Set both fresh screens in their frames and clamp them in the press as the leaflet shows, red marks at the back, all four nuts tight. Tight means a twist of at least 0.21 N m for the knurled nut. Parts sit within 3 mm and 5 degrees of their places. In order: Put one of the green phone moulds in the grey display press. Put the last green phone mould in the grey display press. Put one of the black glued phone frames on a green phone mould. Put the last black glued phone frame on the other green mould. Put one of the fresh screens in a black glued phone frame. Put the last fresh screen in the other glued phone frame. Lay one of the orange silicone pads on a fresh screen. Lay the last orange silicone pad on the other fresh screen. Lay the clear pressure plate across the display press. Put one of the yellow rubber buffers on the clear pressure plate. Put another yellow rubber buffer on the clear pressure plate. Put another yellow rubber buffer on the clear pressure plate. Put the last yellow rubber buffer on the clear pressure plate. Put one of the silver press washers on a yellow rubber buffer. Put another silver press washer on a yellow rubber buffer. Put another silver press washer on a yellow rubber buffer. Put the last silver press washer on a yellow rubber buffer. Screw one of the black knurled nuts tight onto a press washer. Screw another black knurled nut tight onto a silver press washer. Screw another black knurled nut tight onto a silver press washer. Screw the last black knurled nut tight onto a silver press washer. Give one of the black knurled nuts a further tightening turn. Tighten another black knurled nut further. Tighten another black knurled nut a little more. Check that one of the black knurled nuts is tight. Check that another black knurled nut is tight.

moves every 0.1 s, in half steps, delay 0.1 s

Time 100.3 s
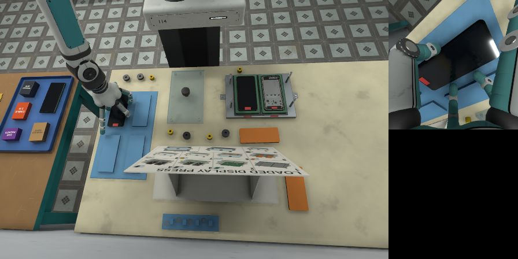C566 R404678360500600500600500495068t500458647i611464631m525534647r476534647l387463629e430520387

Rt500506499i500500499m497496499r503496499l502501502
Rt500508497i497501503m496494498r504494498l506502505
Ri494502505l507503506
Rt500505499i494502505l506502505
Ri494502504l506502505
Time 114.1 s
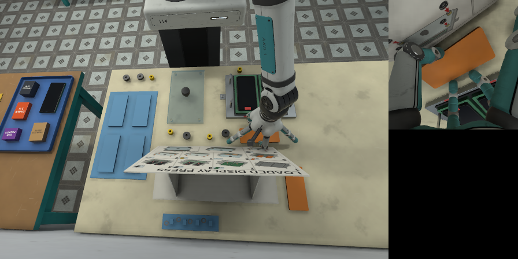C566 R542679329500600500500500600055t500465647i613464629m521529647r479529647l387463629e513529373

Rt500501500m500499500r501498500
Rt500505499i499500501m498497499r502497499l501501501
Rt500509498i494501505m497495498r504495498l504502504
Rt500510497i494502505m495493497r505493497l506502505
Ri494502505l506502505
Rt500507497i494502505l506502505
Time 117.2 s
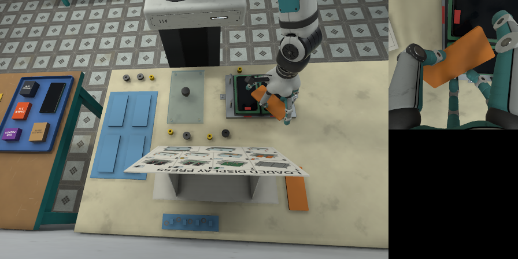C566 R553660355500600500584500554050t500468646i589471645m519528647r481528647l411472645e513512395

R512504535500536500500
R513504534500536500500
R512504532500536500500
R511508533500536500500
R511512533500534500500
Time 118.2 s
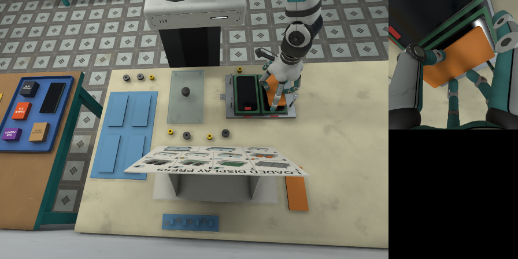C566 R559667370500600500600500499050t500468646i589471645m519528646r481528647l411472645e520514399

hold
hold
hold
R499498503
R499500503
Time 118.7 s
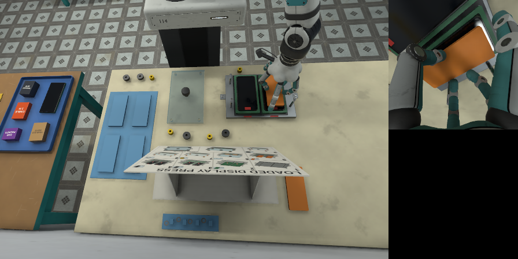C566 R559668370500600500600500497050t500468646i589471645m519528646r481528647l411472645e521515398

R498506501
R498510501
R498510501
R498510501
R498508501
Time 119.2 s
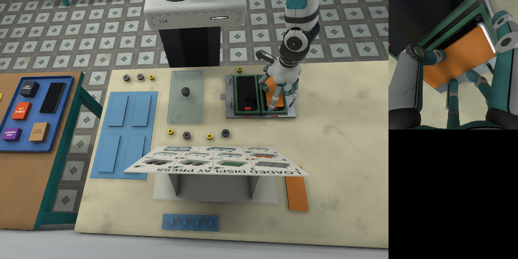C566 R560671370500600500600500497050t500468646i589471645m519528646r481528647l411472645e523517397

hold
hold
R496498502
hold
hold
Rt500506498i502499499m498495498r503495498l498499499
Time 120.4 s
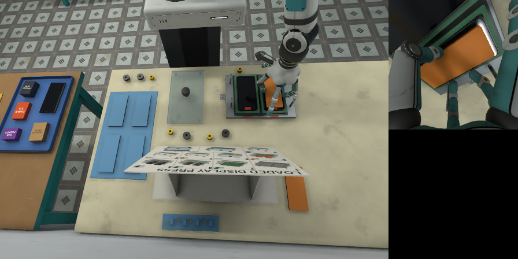C566 R559672370500600500600500497064t500460646i610464631m524532647r477532646l389464630e523517397

hold
hold
hold
R496482502500502500500t500496500m502503500r498503500
R496464500500508500500t500493500m504506500r496506500
R491456496500518500500t500490500m506508500r494508500
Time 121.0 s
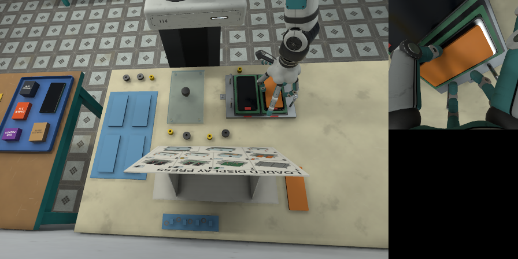C566 R559668370500600500600500494071t500456647i613464629m525535646r475535647l387463629e521515398

R489458492500526500500t500489500m507509500r493509500
R490462490500532500500t500491500m506508500r494508500
R492470486500534500500t500494500r496506500
R493476483500536500500
R495482478500538500500
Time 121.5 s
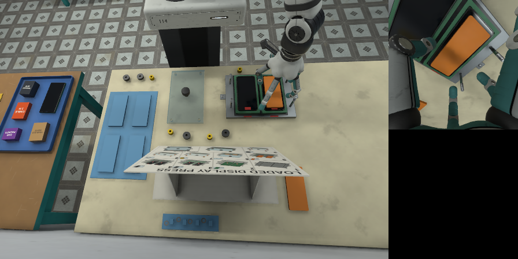C566 R557658366500600500592500462096t500444647i613464629m533545646r467545647l387463629e514510400

R499486473500538500500
R505488470500536500500
R507490467500536500500
R510494463500538500500
R513496461498538501500
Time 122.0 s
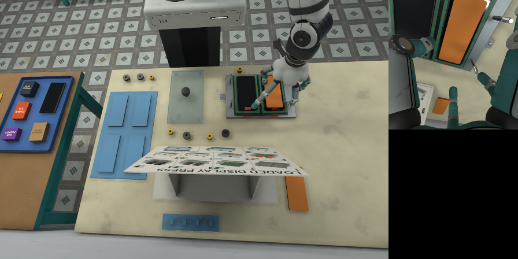C566 R559656358500600500575500434096t500444647i613464629m533545646r467545647l387463629e514511397

R514496458498536501500
R518498457499536498500
R518502457499538498500
R518502454500538500500
R518502454500536500500
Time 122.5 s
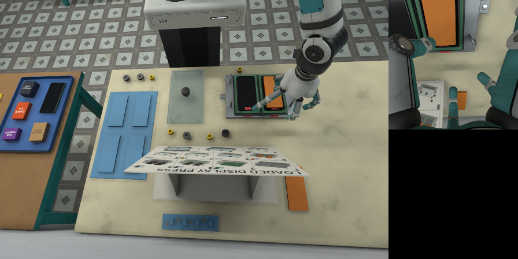C566 R564657345500600500547500412096t500444647i613464629m533545646r467545647l387463629e517516391

R518504457500536500500
R516506458500536500500
R516506458497536499500
R516506458497538499500
R517506459500538500500
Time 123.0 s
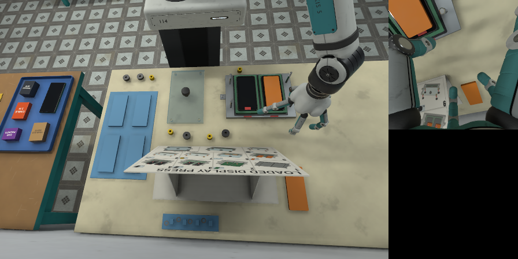C566 R570659331500600500510500400096t500444647i613464629m533545646r467545647l387463629e520523385

R515508460500536500500
R512510459499536498500
R512508459499538498500
R512508459498538501500
R513510461498536501500
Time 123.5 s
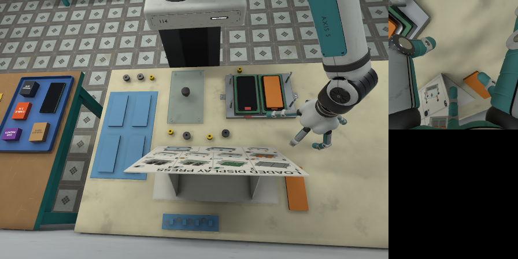C566 R574662320499600500475500403096t500444647i613464629m533545646r467545647l387463629e523532378

R512510462499536498500
R510510459499536498500
R510510459500538500500
R508510460500538500500
R508510460497536499500
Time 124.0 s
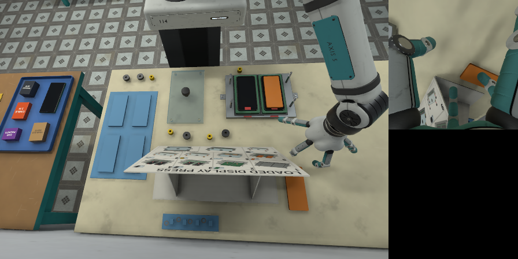C566 R577666308499600501442500418096t500444647i613464629m533545646r467545647l387463629e525541372

R505510459497536499500
R503510460500536500500
R500510462500538500500
R497508461497538499500
R494508463497536499500
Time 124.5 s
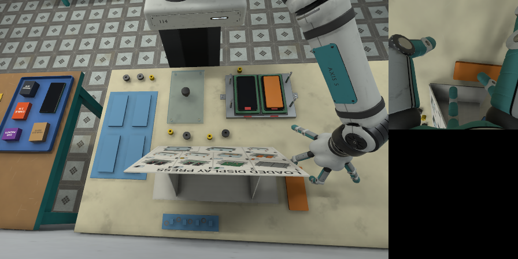C566 R578669298499600500419500441096t500444647i613464629m533545646r467545647l387463629e525552367

R490506464500536500500
R487506466500536500500
R483506468499536498500
R480506470499538498500
R476506472498538501500
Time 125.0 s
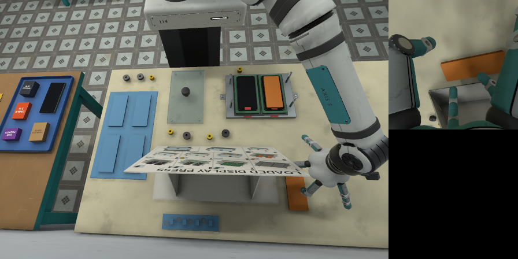C566 R574671287500600501403500476096t500444647i613464629m533545646r467545647l387463629e523560362

R475508475498534501500
R475508479499530498500
R477508483499526498500
R482510487500520500500
R487512493500514500500
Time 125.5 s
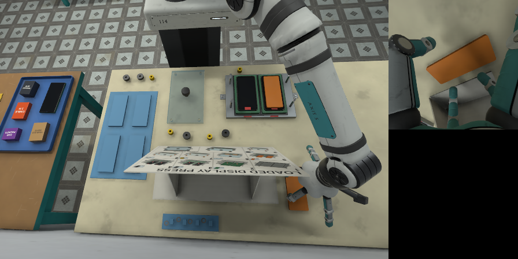C566 R569674282500600501400500500096t500444647i613464629m533545646r467545647l387463629e520565359

R492508498
hold
hold
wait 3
R497496504
hold
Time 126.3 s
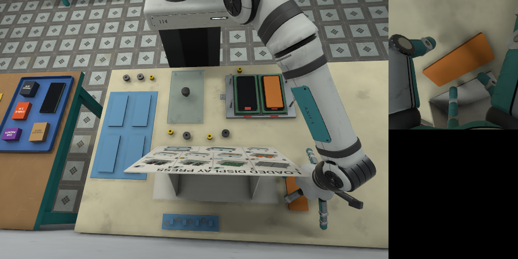C566 R568676281500600500400500502096t500444647i613464629m533545646r467545647l387463629e520566359

hold
hold
R496502502500502500500
R496506500
R496506500500502500500
R498506501
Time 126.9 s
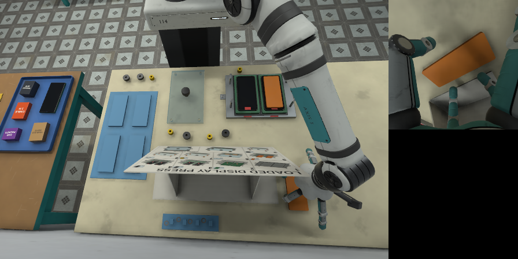C566 R568677281500600501400500503096t500444647i613464629m533545646r467545647l387463629e520567358

R499508503
R497508504
hold
hold
R499498503
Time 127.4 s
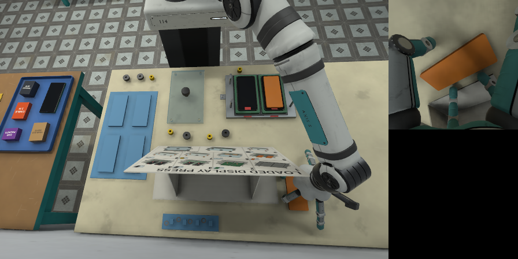C566 R568679281500600501400500504096t500444647i613464629m533545646r467545647l387463629e520568358

hold
Rt500502500m499499500r501498500
Rt500505500m497496500r503496500
Rt500509500m495493500r505493500
Rt500511500m494491500r506491500
Rt500511500m493490500r507490500
Rt500511500m493490500r507490500
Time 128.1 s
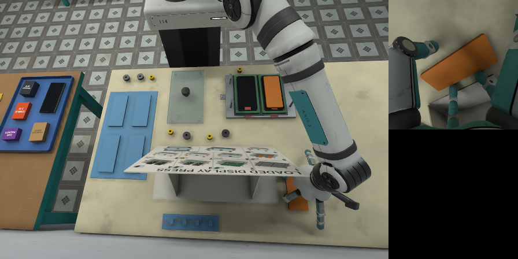C566 R568679281500600501400500504078t500454647i613464629m528538647r472538647l387463629e520568358

Rt500511500m501501500r507490500
Rt500511500r507491500
Rt500503499i499500501m498497499r502498499l501500501
Rt500505498i496501504m492490498r503496498l504501503
Rt500506497i494502505m491487498r504494497l506502505
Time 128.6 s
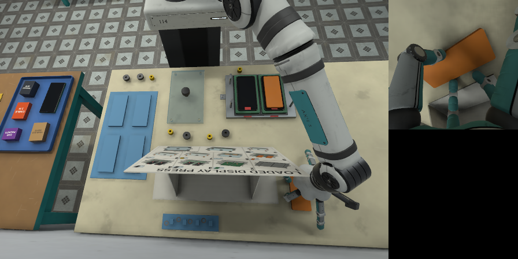C566 R568679281500600501400500504058t500467646i613464629m525534646r479529647l387463629e520568358

Ri494502505l506502505
Ri494502505m496494498l506502505
Ri494502505l506502505
Ri494502505l506502505
R499496503i494502504l506502504
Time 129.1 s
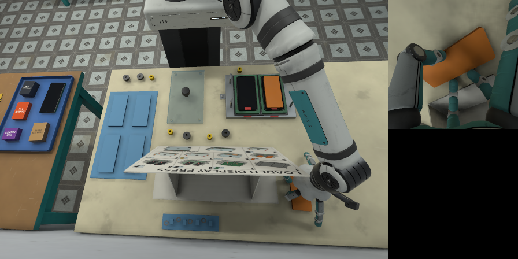C566 R568679281500600501400500504051t500468646i603467638m520529646r481527646l397467638e520568358

R503488510i494502504l506502504
R509480520
R515474537498500501500i495502503l505502503
R521470552
R523464569501498502500
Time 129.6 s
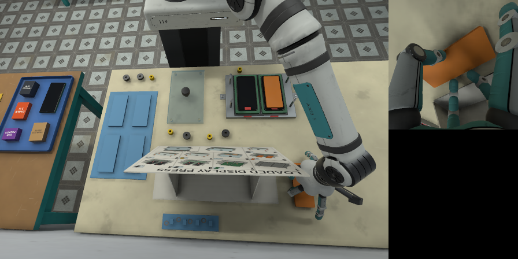C566 R571675287500600500400500504051t500467646i596469642m520528646r481527646l404469642e522559362

R520460580i497501502l503501501
R508458591500498500500
R492456595
R477456594502498499500i499500500l503501501
R466460593502498499500
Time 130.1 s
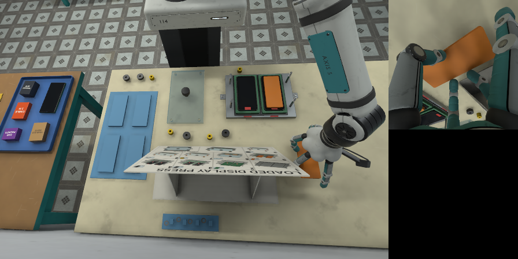C566 R572664312500600500400500502051t500467646i592470644m519528646r481527646l409470644e522536374

R455466590
R449472588i498500500
R445480588
R441488588i497501501
R438496587
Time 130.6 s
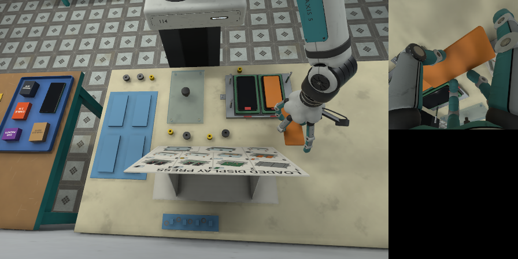C566 R560658334500600500400500501051t500467646i590470644m519528646r481527646l411471645e514518387

R438502587502502499500
R440506587
R439510585
R438512583501500502500
R439514578
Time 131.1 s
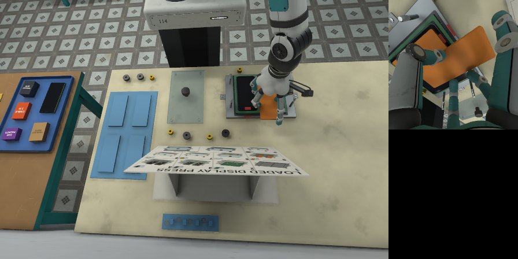C566 R542660359500600500400500502051t500467646i589471645m519528646r481527646l411471645e508508396

R446520565
R458524552
R472528533
R486528516
R493516508
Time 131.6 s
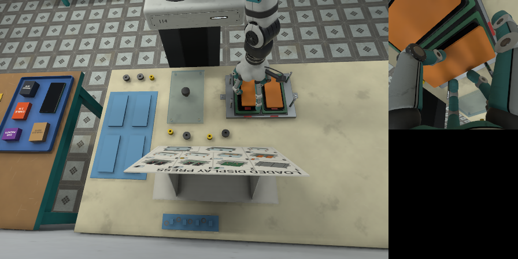C566 R532666371500600500400500502051t500467646i589471645m519528646r481527646l411471645e508509396

R497504504
hold
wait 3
R497498499
hold
hold
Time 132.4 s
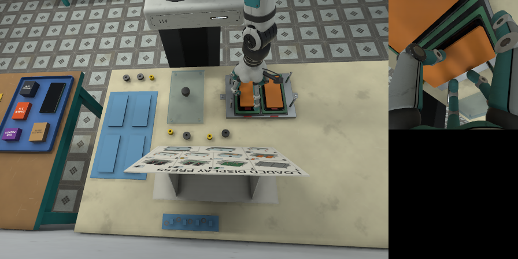C566 R532668371500600501400500502051t500467646i589471645m519528646r481527646l411471645e509509396

hold
R499504503
R499510503
R499512503500498500500
R499512503
R499510503
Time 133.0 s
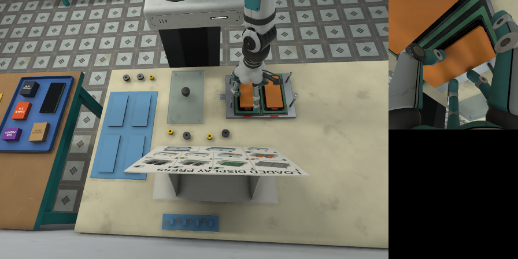C566 R532670371500600501400500502051t500467646i589471645m519528646r482527646l411471645e511511394

R498506501
hold
hold
Ri501500500m498496499
Rt500502499i506498497m500498500r500498499l494498497
Rt500496500i516495491m503502500r497502500l484495491
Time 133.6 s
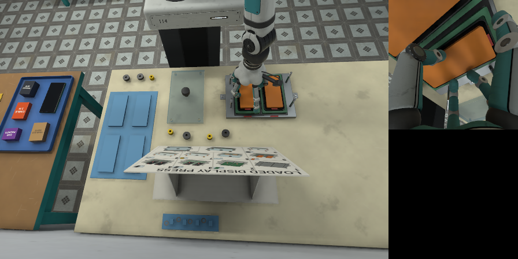C566 R532672371500600501400500502051t500467646i590471645m519528646r481527646l410471645e511512393

Rt500492501i517494489m505505501r495505501l481494488
Rt500491501i516495489r494506501l485495489
Rt500493501i511496491r496505501l490496491
Ri507498494l494498495
Rt500499500
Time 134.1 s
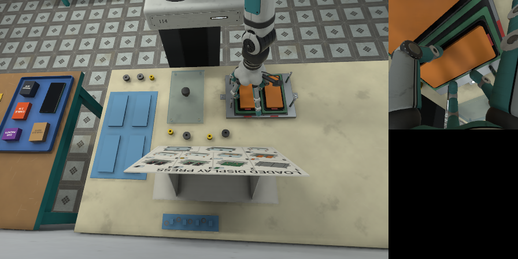C566 R532672371500600501400500502066t500458647i612464630m524533647r476533647l388464630e511512393

Rt500501500
Rt500501500
hold
hold
R499484503t500503500m498498500r502497500
R498468501t500503499i501500499m498498499r502497499
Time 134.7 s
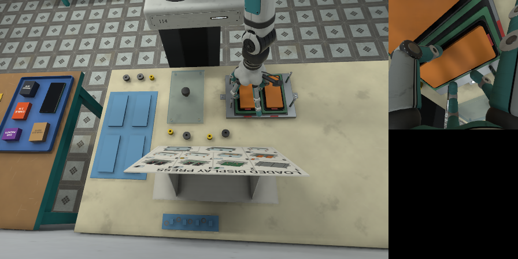C566 R532671371500600501400500502065t500460647i611464631m524533647r476533647l387463629e511511394

R494450497t500501500m499499500r501499500
R486440491t500501500m500499500r501499500
R465444473t500504499i501500499m498497499r503497499l501500501
R446456454t500501500i502499497m500499500r501499500l500500499
R433468443500500500500i503499496
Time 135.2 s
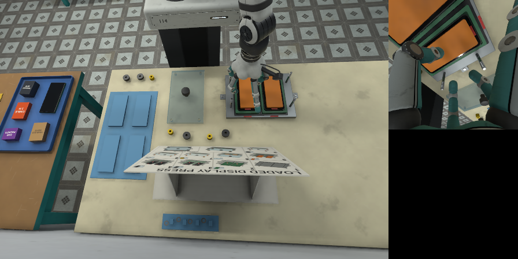C566 R526657366500600501400500502057t500464646i610465632m522530646r479530646l388463630e498503401

R430478437
R428486437i502499498l496499496
R429492438l496499496
R432498441
R439504444i504499496l496499496
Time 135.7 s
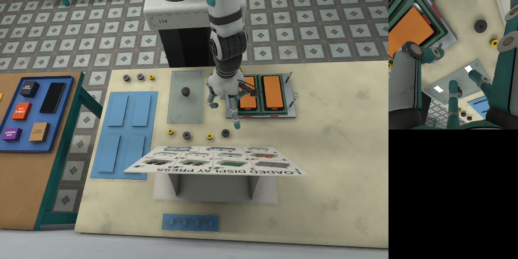C566 R507654348501600501400501501059t500462646i609465633m522530646r478530646l390464632e488503395

R451512458
R465516473
R483510489
R495502498
hold
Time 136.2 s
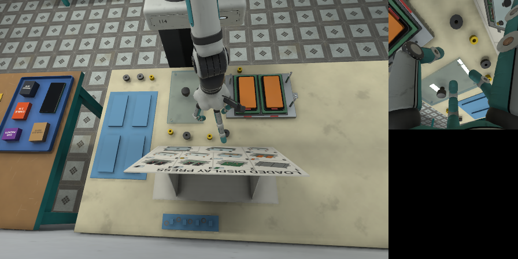C566 R499657341500600501400500501059t500462646i609465633m522530646r478530646l389464631e486505390

hold
B499500500
B492500500
B478501500
B463501500
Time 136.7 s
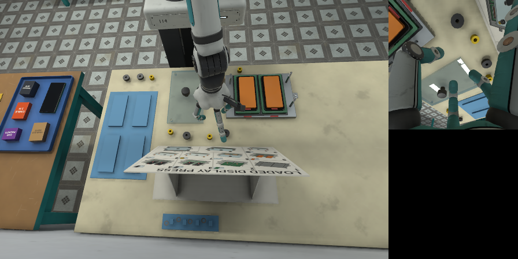C566 R500657347500600501400500501059t500462646i609465633m522530646r478530646l389464631e486505394

B451502500
B445502499
B443502499
B446502500
B454501500
